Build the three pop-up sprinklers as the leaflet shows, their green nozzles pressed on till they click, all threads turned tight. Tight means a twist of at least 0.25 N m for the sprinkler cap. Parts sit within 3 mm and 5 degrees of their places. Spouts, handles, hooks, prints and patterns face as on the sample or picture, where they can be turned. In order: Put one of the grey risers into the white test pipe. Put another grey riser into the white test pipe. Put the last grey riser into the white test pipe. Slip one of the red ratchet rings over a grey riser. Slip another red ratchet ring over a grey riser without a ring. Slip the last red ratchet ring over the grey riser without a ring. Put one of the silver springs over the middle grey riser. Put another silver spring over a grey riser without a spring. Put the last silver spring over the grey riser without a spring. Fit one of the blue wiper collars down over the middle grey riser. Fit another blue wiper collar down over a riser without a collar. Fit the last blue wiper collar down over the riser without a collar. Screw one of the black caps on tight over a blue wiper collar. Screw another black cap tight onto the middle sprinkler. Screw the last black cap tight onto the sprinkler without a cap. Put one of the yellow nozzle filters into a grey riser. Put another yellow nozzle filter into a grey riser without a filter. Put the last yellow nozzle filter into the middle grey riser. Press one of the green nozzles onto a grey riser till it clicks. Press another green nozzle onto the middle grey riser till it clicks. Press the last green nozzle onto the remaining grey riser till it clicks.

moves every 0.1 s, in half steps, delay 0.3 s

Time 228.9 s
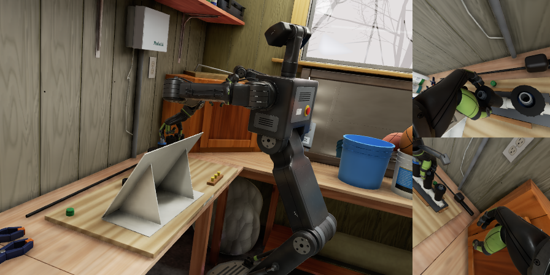C514 R524562718499600500400499509035t515522624i524572626m506572626r490540566l478539560e622530725 L469603645501600501596499528056t515489625i524417625m506417625r490460566l479461560e473537580

L501496498500406500500t500496500i500505500m500505500e525486553
L501494498500448500500t500501500i500505500m500505500
Lt500498500i500501500m500502500
Lt501487498i499505499m500506498r500500498l500499498
Lt502475495i499510498m499511497r500500497l500500497
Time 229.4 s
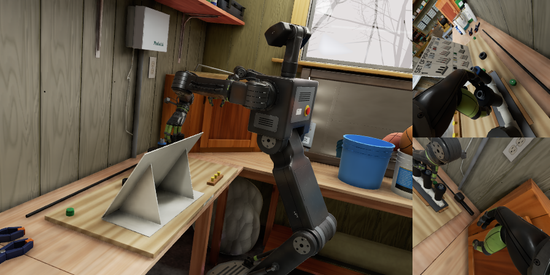C514 R524563719499600500400499509035t515522624i524572626m506572626r490540566l478539560e622531725 L469603645501600501529499596049t515486625i524422625m506422625r490460566l479461560e480529599

Lt502471493i499513497m499513496
L501498498500504500500r500500497l501500497
L499498497500536500500t502471493i498516497m500516496r500500497
L499496497500580500500l501499498
L500498496500602500500t501472493r500500497l500500498e484462465
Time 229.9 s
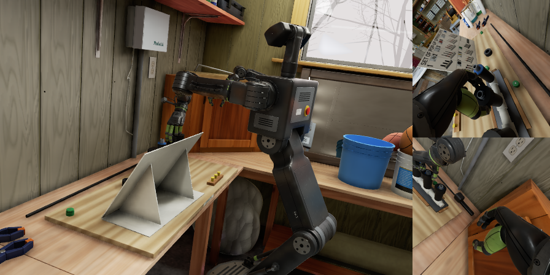C514 R524563718499600500400499509035t515522624i524572626m506572626r490540566l478539560e622531725 L469603645501600500522499597045t515484624i524424625m506424625r490460563l479461557e481530600

L499498497500608500500
L499498497500608500500r500499497l500500498
L499498497500608500500e479474438
L501498498499608502500
L502498496499608502500m500515495r500499499l500499499e483474422
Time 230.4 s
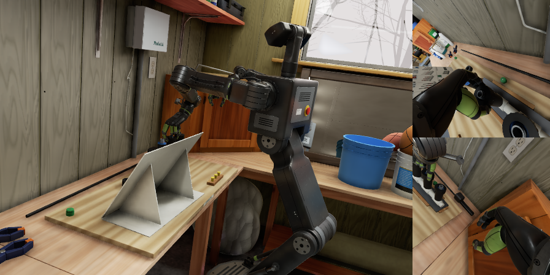C514 R524563718499600500400499509035t515522624i524572626m506572626r490540566l478539560e622531725 L469603645501600500580499560044t515484624i524425625m506425625r490460559l479460554e477523593

L502498496500608500500e483494409
L502498496500608500500
L502498496500606500500t501471493r499499499l500499499
L502498496500602500500
L502498496500580500500
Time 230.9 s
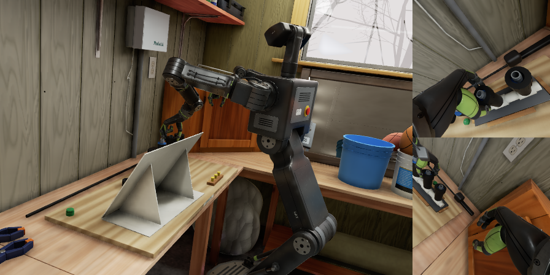C514 R524563718499600500400499509035t515522624i524572626m506572626r490540566l478539560e622531725 L469604645501600498593499463044t515484624i524424625m506425625r490459557l478459552e472517572

L502498496500550500500e504476496
L501498498500532500500
L501498498500526500500
L502498496501526498500
L502498496499526497500
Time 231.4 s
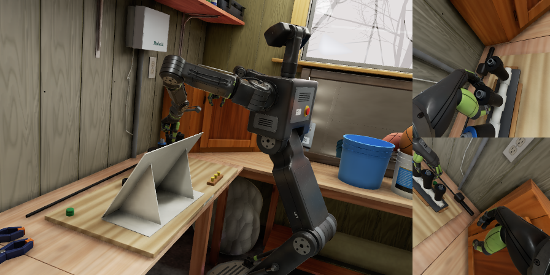C514 R523563718500600500400499509035t515522624i524572626m506572626r490540566l478539560e622531725 L469604645499600499538499408044t514483624i524424625m506424625r490458556l478458551e472514559

L499498497498526499500e508470529
L499498497499526502500
L501498498499530502500
L501498498500536500500e482578460
L499498497500540500500e484590456
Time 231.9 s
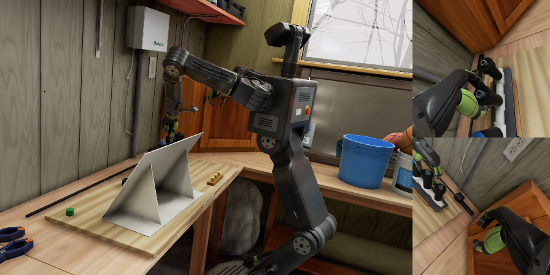C514 R524563718500600500400500509035t515522624i524572626m506572626r490540566l478539560e622531725 L469604645500600499513499401044t514483624i524424625m506424625r490458556l478458551e474507563

L499498497500542500500e490580475
L499498497500542500500e495568488
L499498497499552502500
Re498502499 L499498497499574502500e498560530
L499498497500586500500
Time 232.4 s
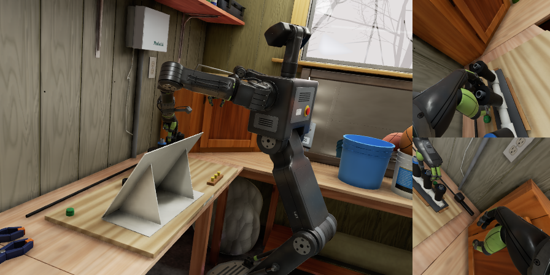C514 R523563718500600500400500509035t515522624i524572626m506572626r490540566l478539560e622531725 L469604646499600499480499402044t514483624i524424625m506424625r490458556l478458551e471522555

L499498497500576500500
L501498498499564502500
L501498498499560502500e506506563
L501498498499558502500
L501498498499558502500
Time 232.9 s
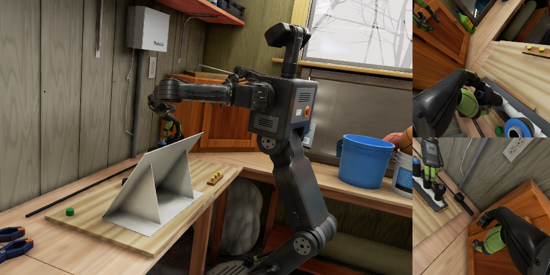C514 R524563718499600500400499509035t515522624i524572626m506572626r490540566l478539560e622531725 L469604646500600500426500433044t515483624i524424625m506424625r490458556l478458551e471536563

L499498497499558502500
L499498497499558502500
L500498496499558502500
L500498496499558502500t495471493m501514496r500499499e520498559
L501498494499554502500t492471492
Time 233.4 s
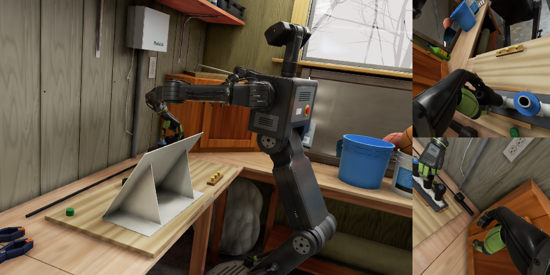C514 R524563718500600500400500509035t515522624i524572626m506572626r490540566l478539560e622531725 L469604646499600501402500481044t517484625i523424625m505425625r490458556l478458551e473538578

L500498496500482500500t488471492
hold
hold
hold
hold
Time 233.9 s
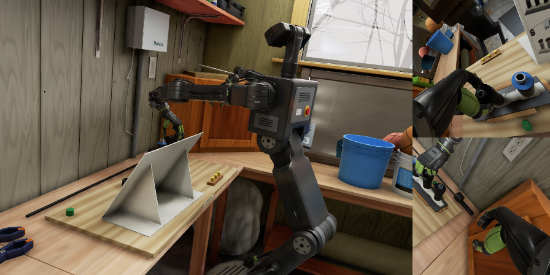C514 R524563719499600500400499509035t515522624i524572626m506572626r490540566l478539560e622531725 L469604647499600501401499511043t520484625i522424625m506427625r490457556l478458551e475538587

Lt497484497i500509499m500508498
Lt500498500i500501500m500501500
Lt500502500i500498500m500498500
L500498496t499503500i500496500m500496500
Lt499506500i500493500m500493500r500501502l500501501
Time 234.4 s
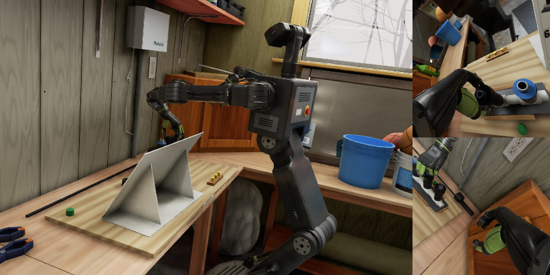C514 R524563718499600500400499509035t515522624i524572626m506572626r490540566l478539560e622531725 L469604646500600501400500504045t516484625i523423625m506425625r490457556l478458551e475539585

Li500494500m500493500r500501504l500501504
Lt500502500i500498500m500496500l500501503
Lm500499500r500501506l501501505
Li501502500r500500504
Lt500499500r500500503l500500503
Lr500500502l500500502
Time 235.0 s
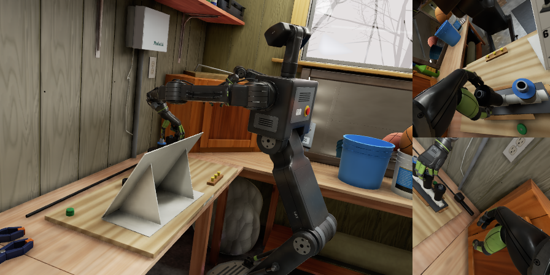C514 R524563718500600500400499509035t515522624i524572626m506572626r490540566l478539560e622531725 L469604646499600501400499504059t515490625i523416625m506417626r490458559l478460554e475538585

Lr500500502
Ll501500501
L502498496500480500500r500501501l501500501
L502498496500442500500r500501501
L500500496502414501500l500501501e481496412
L500498496503404499500
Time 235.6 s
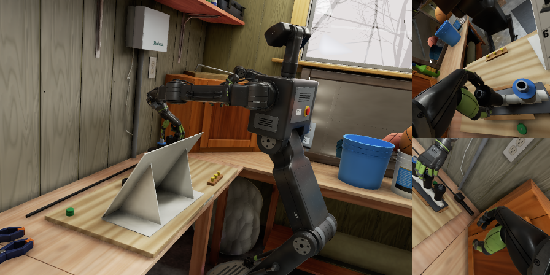C514 R524563718499600500400499509035t515522624i524572626m506572626r490540566l478539560e622531725 L469604646499600501400499504057t515489625i524418625m506417626r490459565l478460558e475538585

L500496496503402499500
L502500496503402499500e494480417
L503498499503408499500
L503496499503422499500
Re497500501 L503498499502432501500e500456478
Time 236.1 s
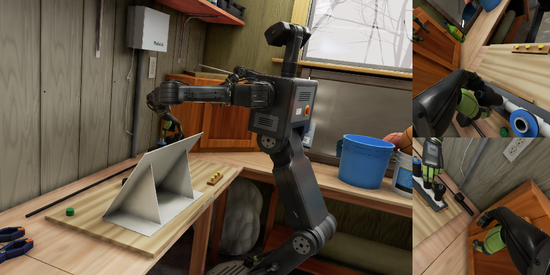C514 R524563718500600500400499509035t515522624i524572626m506572626r490540566l478539560e622531725 L469604646498600500423499436057t515489625i524418625m506417626r490460566l478461560e471537564

L501498498500436500500
L501496498500442500500
L504498497501446498500e501484498
L505498498501448498500e500520487
L501498498502462501500
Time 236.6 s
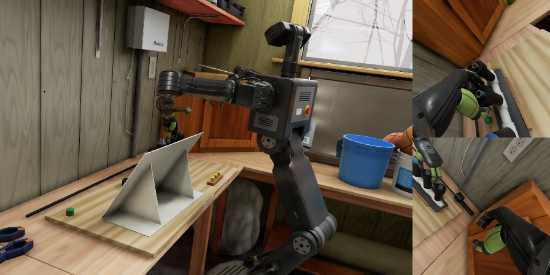C514 R524563718500600500400500509035t515522624i524572626m506572626r490540566l478539560e622531725 L469604645498600499485499401057t515489625i524418625m506417626r490460566l478461560e471526553

L498498499502482501500
L500496500
hold
hold
hold
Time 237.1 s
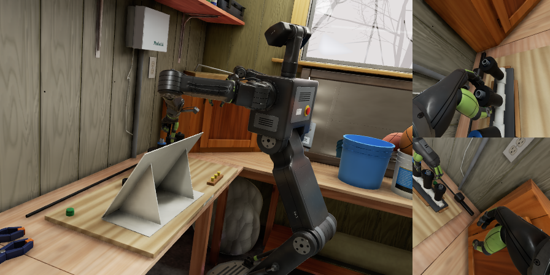C514 R524563718500600500400499509035t515522624i524572626m506572626r490540566l478539560e622531725 L469604645499600499522499402057t515489625i524418625m506417626r490460566l478461560e471527551

hold
L503498499
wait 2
L503478499
L503454499
L501430498
L501422498499500497500
L501438498500500496500
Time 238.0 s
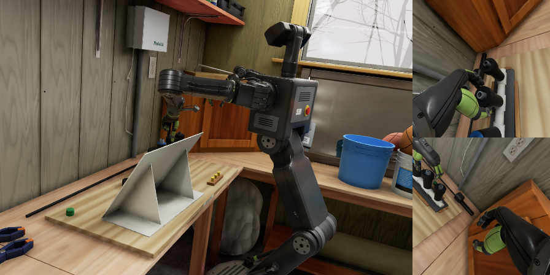C514 R523563718500600500400500509035t515522624i524572626m506572626r490540566l478539560e622531725 L469601646499600499522499402057t515489625i524418625m506417626r490460566l478461560e471527551

L501462498
hold
L500494500
L501498498
hold
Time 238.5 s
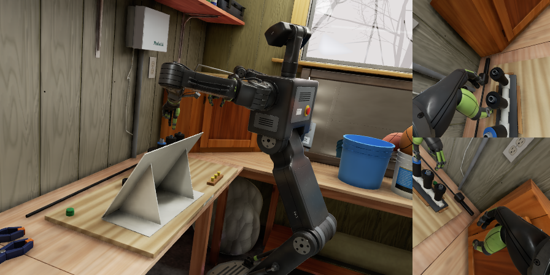C514 R524563718499600500400499509035t515522624i524572626m506572626r490540566l478539560e622531725 L469586646501600499522499402057t515489625i524418625m506417626r490460566l478461560e472520548

B500501499
B497507494
B492518483
B486531471
B481542461
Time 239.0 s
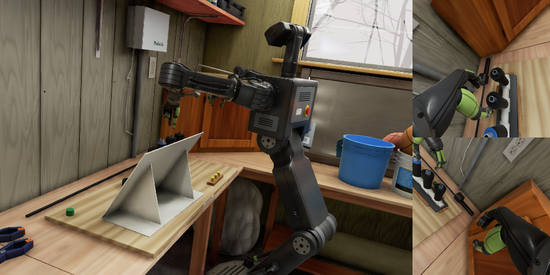C514 R524563718499600500400499509035t515522624i524572626m506572626r490540566l478539560e622531725 L469586646501600499522499402057t515489625i524418625m506417626r490460566l478461560e472520548

B478550455
B477556451
B477556450
B478553451
B480547456
